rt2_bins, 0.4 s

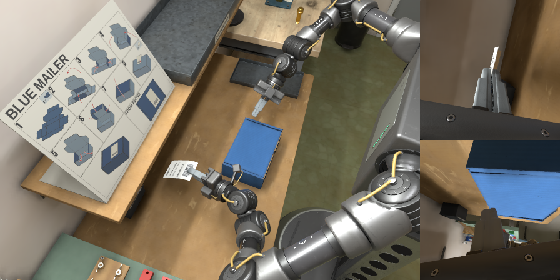R 521 -92 141, 17 73 -66, -94 -9 -34, 0. L 591 261 152, 97 -16 -20, -21 -3 -98, 0. Base. Camera 269 705 1073, 29 -52 -80, -87 -50 0

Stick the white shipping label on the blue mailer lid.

0 129 127 128 128 128 128 255 90 60 129 128 128 124 255 128 128 128
